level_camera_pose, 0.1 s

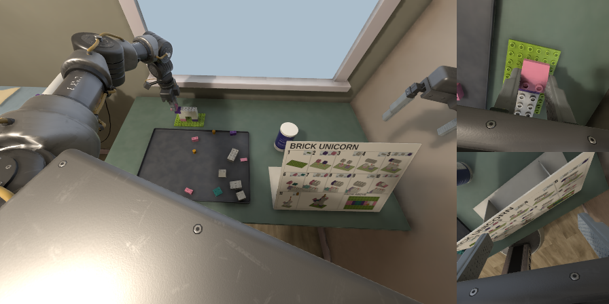R 456 306 274, 0 100 0, 92 0 -39, 110. L -271 593 640, 0 100 0, 4 0 100, 30. Head 23 58. Camera 694, 0 85 53, 100 0 0
R614577319500600500592500461110 L432648410500600500504500600030 E500500

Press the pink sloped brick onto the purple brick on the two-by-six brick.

L433648410500600500504500600025
